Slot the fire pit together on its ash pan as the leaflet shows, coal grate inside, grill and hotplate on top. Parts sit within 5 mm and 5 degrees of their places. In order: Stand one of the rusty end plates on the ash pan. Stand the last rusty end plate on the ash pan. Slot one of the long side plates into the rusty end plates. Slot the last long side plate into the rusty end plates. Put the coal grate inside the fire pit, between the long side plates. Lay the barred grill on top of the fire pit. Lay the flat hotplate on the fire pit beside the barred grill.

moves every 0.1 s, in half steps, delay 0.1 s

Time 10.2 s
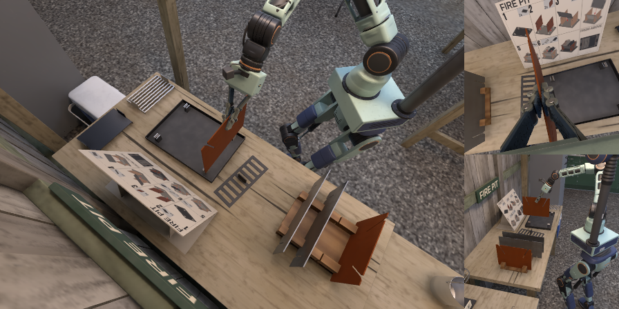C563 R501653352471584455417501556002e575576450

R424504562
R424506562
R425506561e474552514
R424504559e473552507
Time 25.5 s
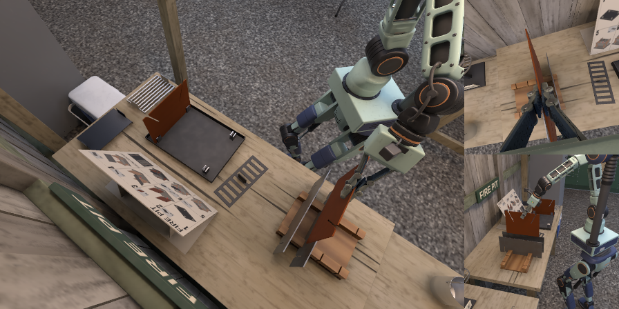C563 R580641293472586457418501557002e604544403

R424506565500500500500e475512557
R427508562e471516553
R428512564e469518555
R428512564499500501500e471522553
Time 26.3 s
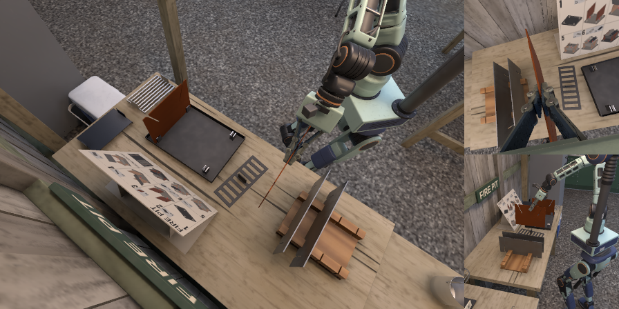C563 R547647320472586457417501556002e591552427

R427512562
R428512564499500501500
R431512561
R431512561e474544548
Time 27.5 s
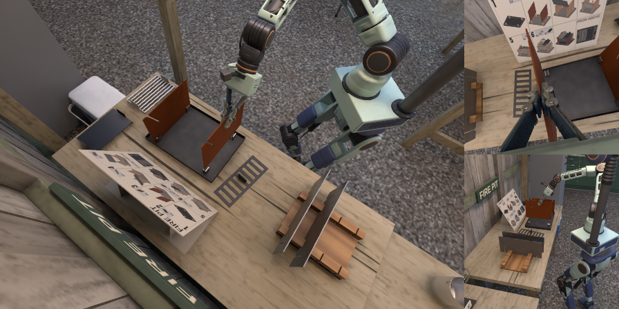C563 R501662358472585456417501555002e574580455

R493530507
R501520501
R504510499
hold
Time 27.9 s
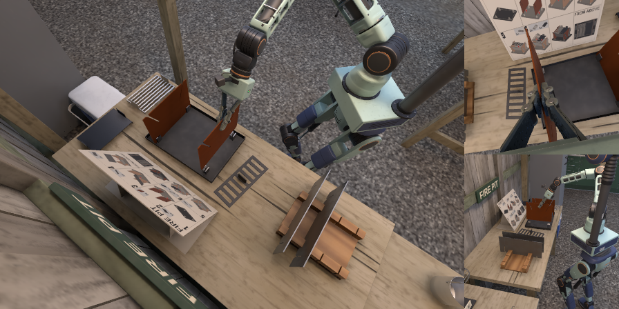C563 R498670360472585456417501555002e571585456

hold
hold
R501492501499500501500
hold
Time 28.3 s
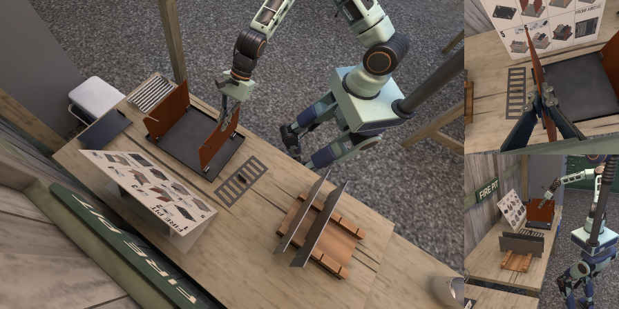C563 R499670360472586456417501555002e571585455

R501498501
R501504501499500501500
R501512501
R500518503497500500500
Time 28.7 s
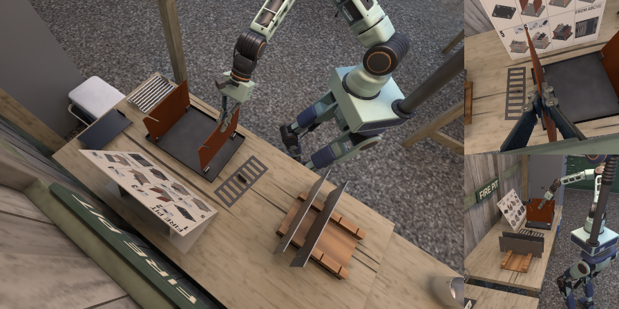C563 R498672360472585456417501555002e571585455

R501524501
R501526501499500501500
R503528500
R503528503
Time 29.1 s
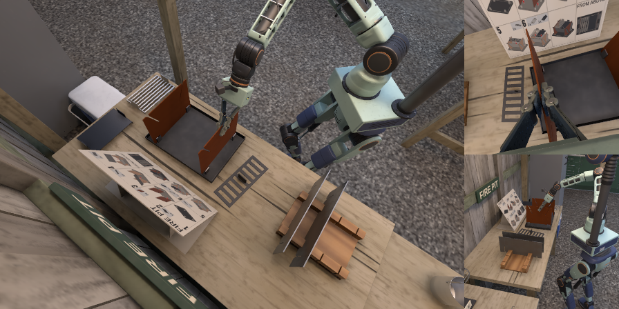C563 R498679360472585455417501555002e569588455

R503526503
R501522501
R501514499
R500506500
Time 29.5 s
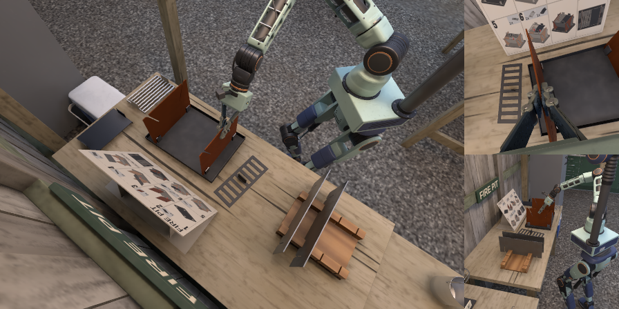C563 R498685360472585455417501555002e568589455

R500502500
hold
hold
R501500501500500500527
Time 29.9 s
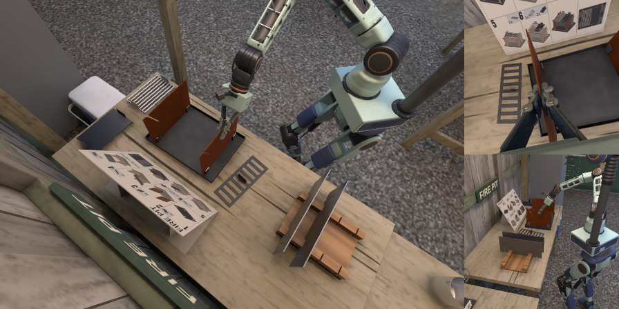C563 R498685360472585455417501555002e567590454

R501498501e501502504
R501496501e501502504
Re501500501
hold
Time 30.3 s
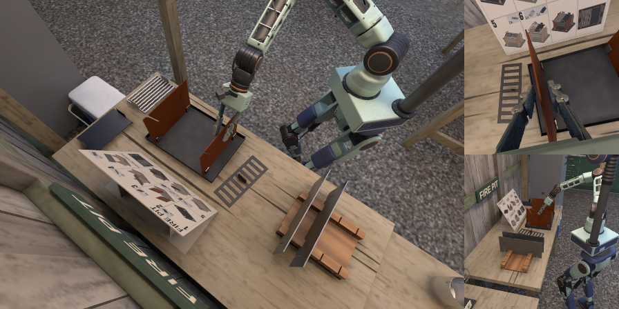C563 R498684360472585455417501555033e567590454

hold
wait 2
R501492501
R504482504
R505468509
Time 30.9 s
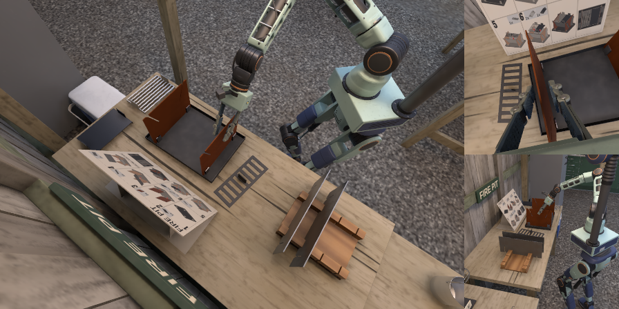C563 R499683360472585455417501555033e568589455

R508456511e521484513
R511444512e525480515
R517440509e529474513
R527448496e527470505
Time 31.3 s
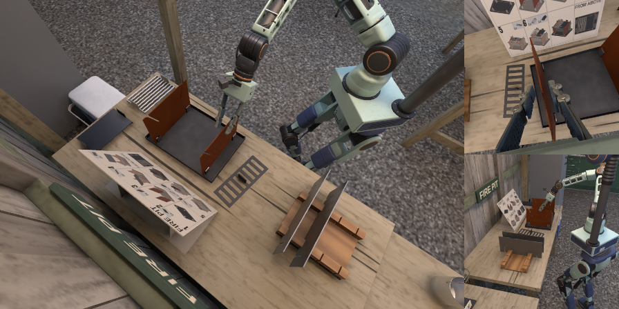C563 R501673363471585455417501555033e572585457

R540464481501500499500e523468495
R552482467e519460482
R563494453e515454469
R569500445500502500500e514452459
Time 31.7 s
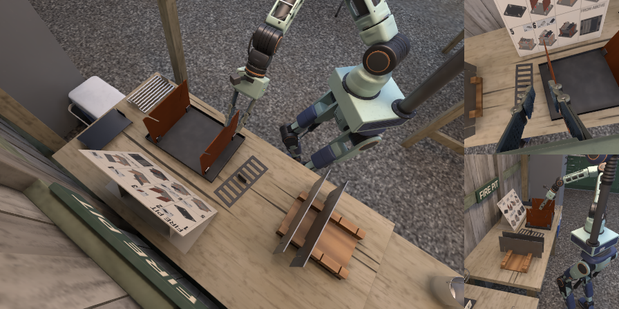C563 R511666358472585456417501556033e578577456

R572504445
R572506445501500499500
R572504445501500499500
R570504443
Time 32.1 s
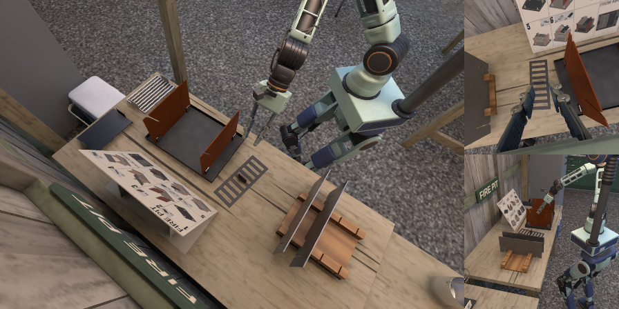C563 R527667346471586457417500556033e581566445

R573504444501500499500
R573506444e524460427
R573506444e527464427
R570504446501502499500e530468427
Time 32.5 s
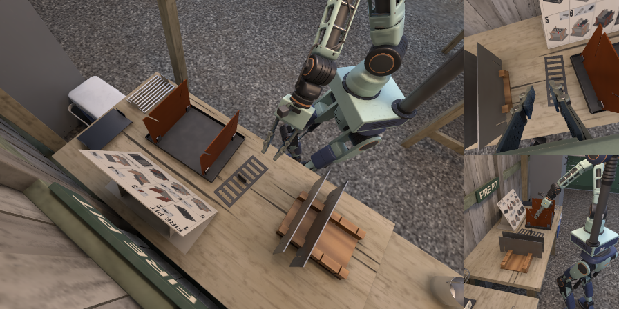C563 R543669333472586458418500557033e587555428

R570504446
R572506442
R570504443
R572504445
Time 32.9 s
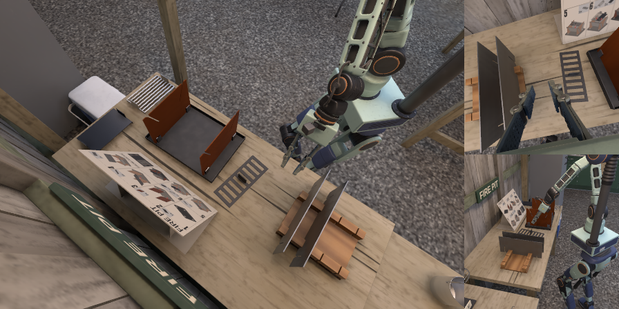C563 R559670321472587459418500558033e595548412

R572506445501502499500e504500452
R568508446e490508455
R559512449
R546514456
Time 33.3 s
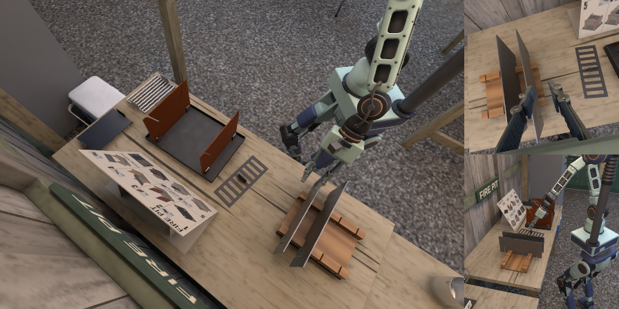C563 R574671309471587461419500558033e597547400

R532516464500500497500
R515516478
R505512487
R500506494
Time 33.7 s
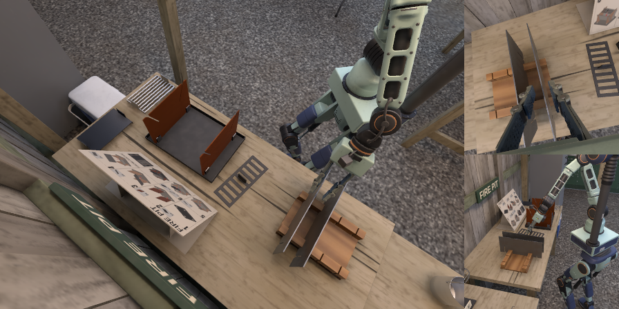C563 R580675303472588461419501559033e593551392

hold
hold
R497508497
R494518494
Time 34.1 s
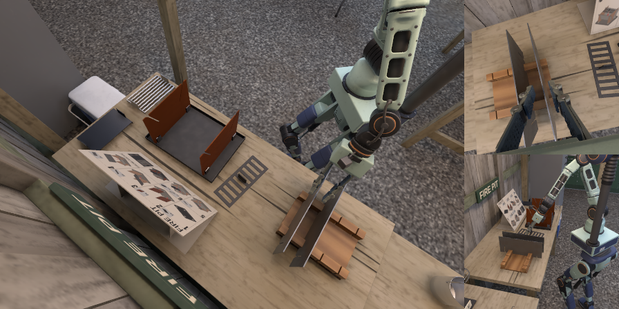C563 R580675302472588461419501559033e592551391

R489532486
R483544480499500501500
R482552476
R482552476
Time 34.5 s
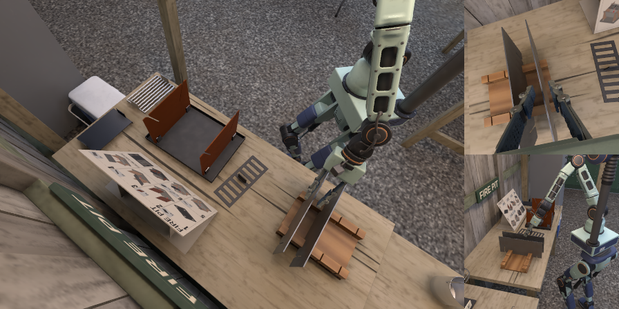C563 R577683299472587460419501559033e586557386

R483544480
R489534486
R493520490
R497510494
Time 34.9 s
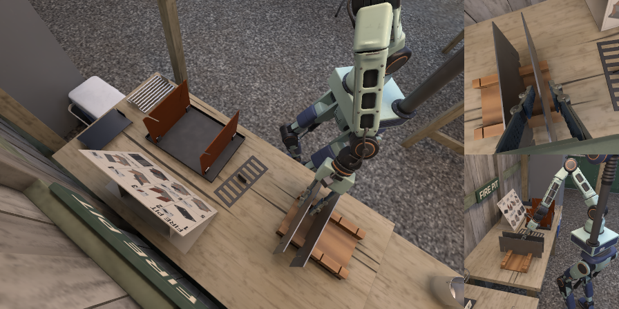C563 R574692294472587460419501559033e577565379

hold
hold
hold
R500500500500498500467
hold
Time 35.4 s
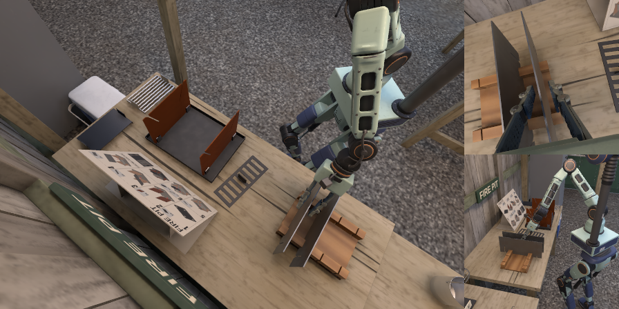C563 R574693294472587460419501559033e576567378

R500500500500500500500
hold
hold
hold
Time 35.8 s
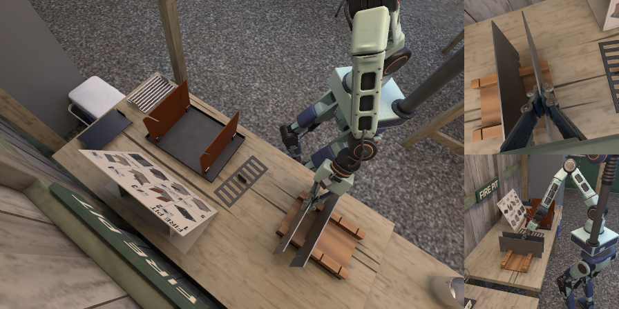C563 R574693294472587460419501558003e576567378

hold
hold
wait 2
R500494500
R500486500
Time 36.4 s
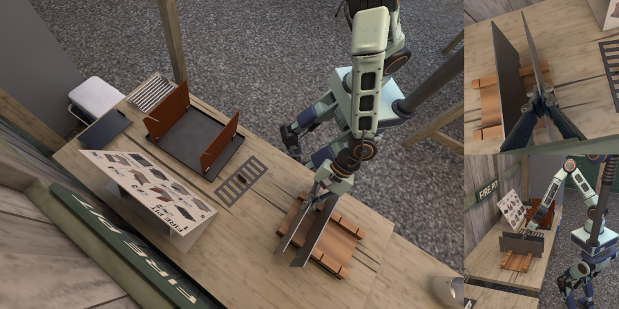C563 R574693294472587460419501559002e576567378

R500468500
R500446500
R497426503497502503500
R493418510496504501500
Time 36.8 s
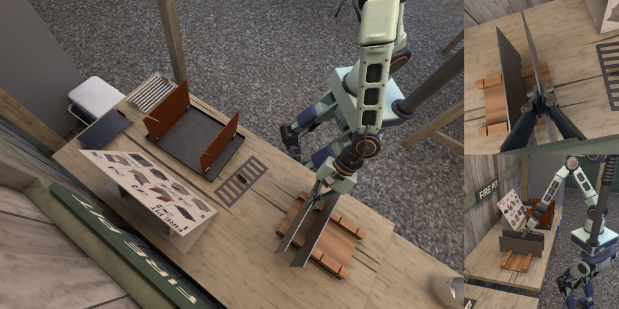C563 R574686294473588461419501558002e580563381

R484412527497510500500e544452557
R472416540496516498500e545456565
R461428557493520498500e552460566
R453442570492526497500
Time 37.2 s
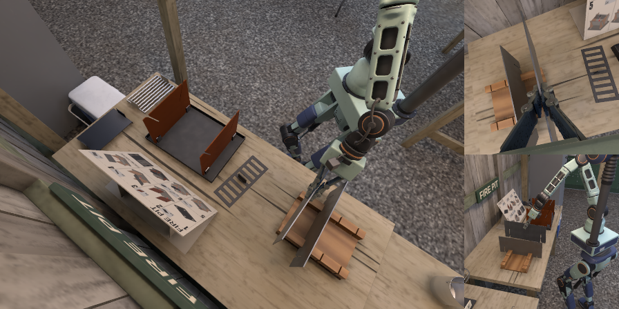C563 R569670301472588462424504565002e589553392

R449450580492530497500
R446452580493532498500
R446454580493530498500e556480552
R447456578492530497500e550486552
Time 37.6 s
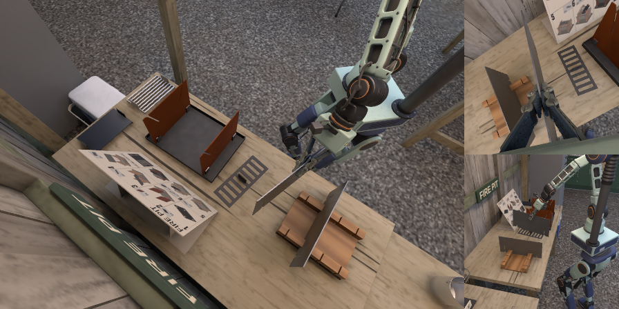C563 R558660317466587465441509580002e601545406

R447456578492530497500e553488541
R450456575493530498500
R449456577492530500500
R445456581490530498500
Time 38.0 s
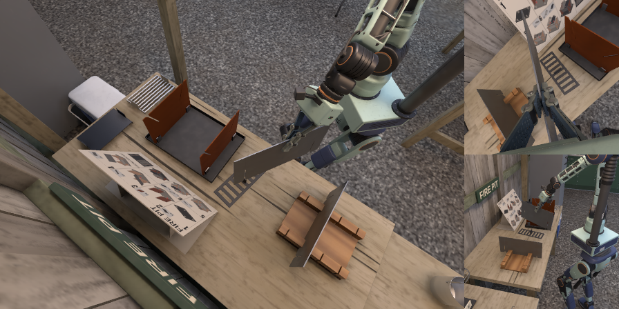C563 R547652334462587469460515591002e611542417

R445458581490530498500
R445462581490532498500
R446472580490532501500
R446480580490530501500
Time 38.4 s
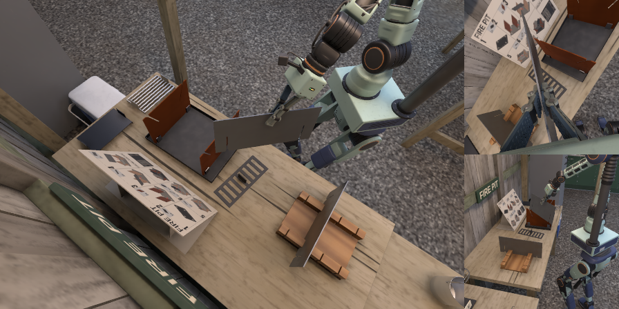C563 R535644352456586473483522596002e615543429

R446488580490530501500
R446494582490530501500
R447496581491530503500
R447494581491532503500
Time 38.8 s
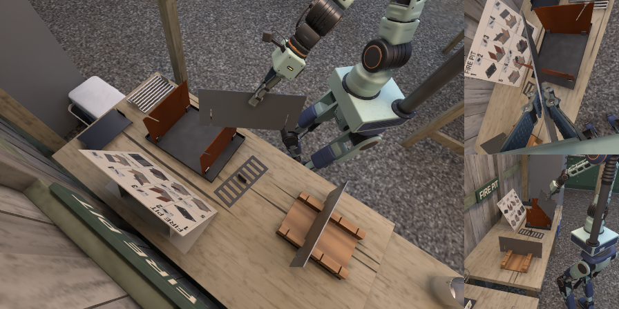C563 R522644370450584478505529596002e618544433

R447494581491532503500
R446496580491530503500
R447496578490530504500
R447494578491530505500
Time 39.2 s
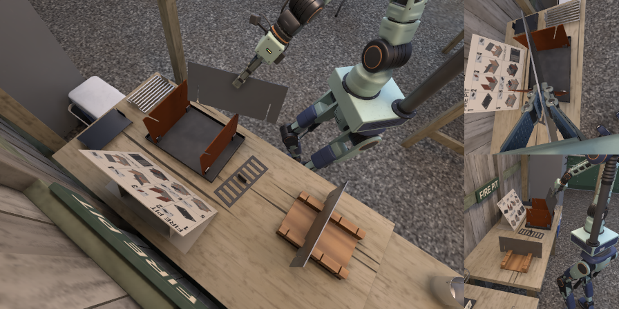C563 R510644387445582485528534590002e618544432

R450494575491528505500
R455498568491526505500
R462502556494522506500
R468500539496516504500e479506501
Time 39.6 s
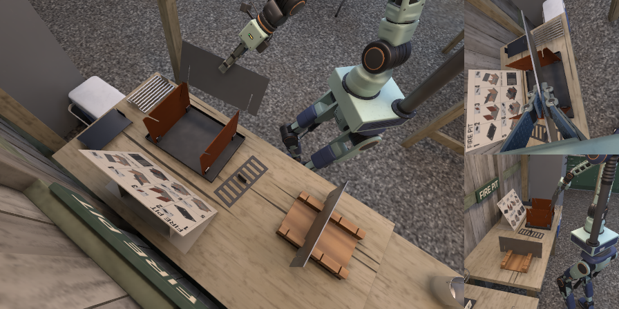C563 R499645404440580493545541579002e614544431

R480500522497510503500e483506505
R490500510e490504501
R500498500498502504500e497502497
Re502500496
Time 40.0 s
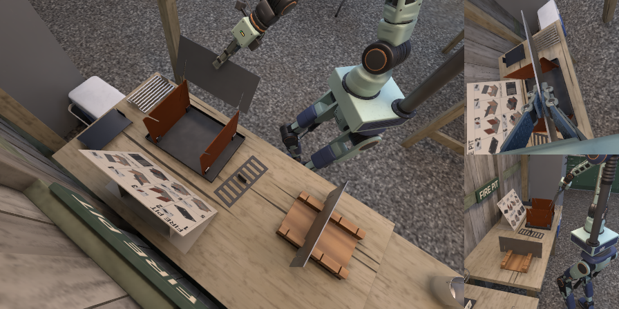C563 R495647408439579496550542576002e610545432

hold
R501492499499498501500
hold
hold
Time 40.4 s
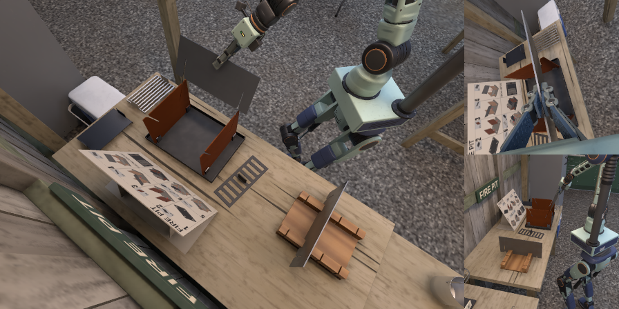C563 R495647408439579496550542576002e609546432

R503492500498500504500
hold
R503494500
R500498497
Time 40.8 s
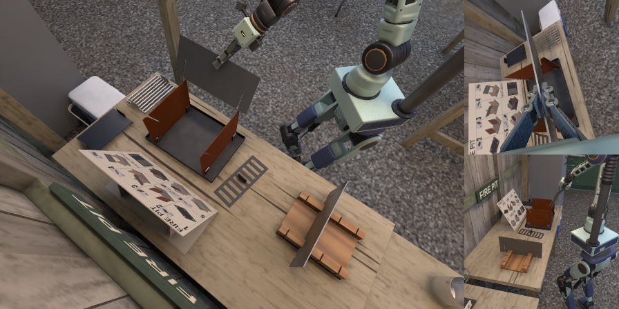C563 R495647408438579496550543576002e610545432

R499504496497500503500
R499510493
R499514493496500501500
R497516489
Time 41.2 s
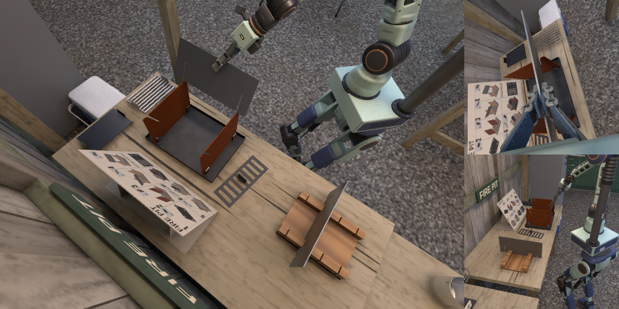C563 R494649407438578495550544575002e608546431

R496520490
R496524487
R495528486
R493534484
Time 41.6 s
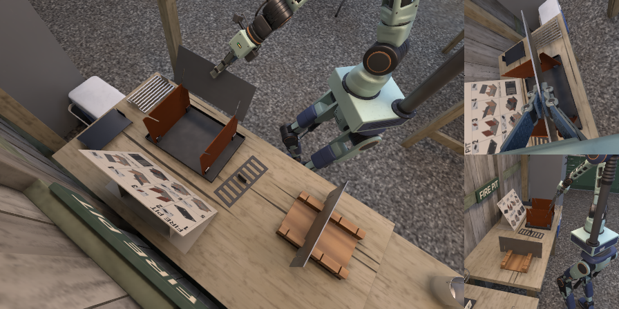C563 R492656405438578494550544575002e603547428

R492536483
R489540483
R488544481e460516467
R489544483e459522495
